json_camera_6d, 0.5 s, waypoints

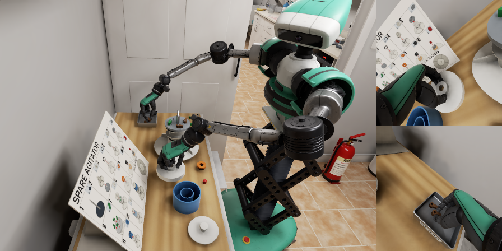R -214 -43 1322, 2 92 38, -94 15 -32, 0, tips 15 37 124, 16 58 126, 7 44 65, -10 42 57, -22 41 52. L -67 155 956, -7 83 55, 99 1 11, 30, tips 15 -23 125, 24 -68 125, 6 -68 125, -10 -43 56, -22 -42 51. Base. Camera 751, 6 -83 -56
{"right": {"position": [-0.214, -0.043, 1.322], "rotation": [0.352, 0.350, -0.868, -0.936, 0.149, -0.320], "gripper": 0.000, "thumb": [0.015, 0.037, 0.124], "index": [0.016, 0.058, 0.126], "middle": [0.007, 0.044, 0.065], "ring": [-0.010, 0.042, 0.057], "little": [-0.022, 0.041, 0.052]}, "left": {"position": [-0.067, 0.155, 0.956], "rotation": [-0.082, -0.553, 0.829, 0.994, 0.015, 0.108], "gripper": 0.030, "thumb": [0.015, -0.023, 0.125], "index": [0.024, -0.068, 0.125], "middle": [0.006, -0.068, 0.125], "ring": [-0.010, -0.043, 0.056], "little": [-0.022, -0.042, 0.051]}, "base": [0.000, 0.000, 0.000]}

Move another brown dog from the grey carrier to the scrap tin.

{"right": {"position": [-0.214, -0.035, 1.327], "rotation": [0.351, 0.352, -0.868, -0.936, 0.145, -0.320], "gripper": 0.000, "thumb": [0.015, 0.042, 0.123], "index": [0.017, 0.053, 0.125], "middle": [0.007, 0.044, 0.067], "ring": [-0.010, 0.041, 0.060], "little": [-0.021, 0.041, 0.054]}, "left": {"position": [-0.067, 0.155, 0.956], "rotation": [-0.082, -0.553, 0.829, 0.994, 0.015, 0.109], "gripper": 0.016, "thumb": [0.016, -0.040, 0.121], "index": [0.022, -0.056, 0.122], "middle": [0.006, -0.062, 0.123], "ring": [-0.011, -0.043, 0.055], "little": [-0.021, -0.041, 0.051]}, "base": [0.000, 0.000, 0.000]}
